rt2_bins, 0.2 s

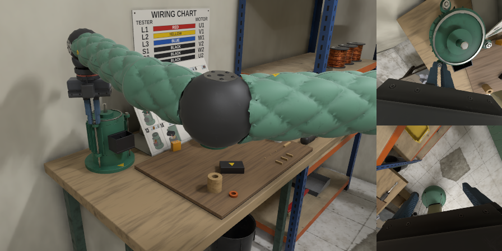R 686 -276 1133, 0 0 -100, 0 -100 0, 110. L 571 980 974, -1 0 -100, -16 -99 0, 9. Base. Camera -301 958 1296, 89 -27 -38, -29 -96 0

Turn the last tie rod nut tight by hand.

0 128 128 128 128 128 128 0 128 129 128 128 128 47 238 128 128 128
